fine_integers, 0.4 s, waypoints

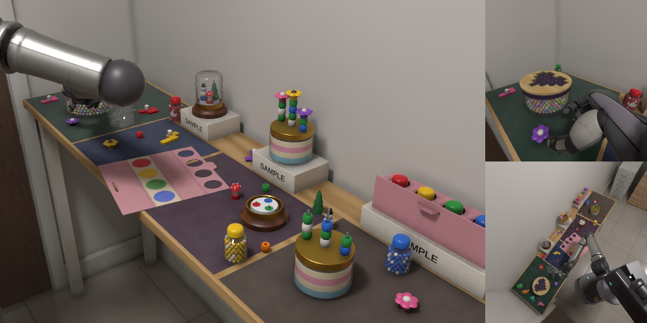R 418 -213 72, 40 57 -72, 82 -57 0, 30, tips 12 10 105, 13 69 106, 5 36 62, -8 34 55. Base. Camera -916 -666 609, 88 0 -47, 1 -100 1
41842,-21264,7247,-23262,-12225,-9493,2967,1227,1018,10452,1284,6883,10583,474,3607,6222,-827,3371,5508,0,0,0

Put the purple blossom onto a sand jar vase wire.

44179,-17756,2310,-23264,-12229,-9469,2986,1236,994,10451,1288,6888,10581,471,3609,6233,-829,3371,5518,2,15,6
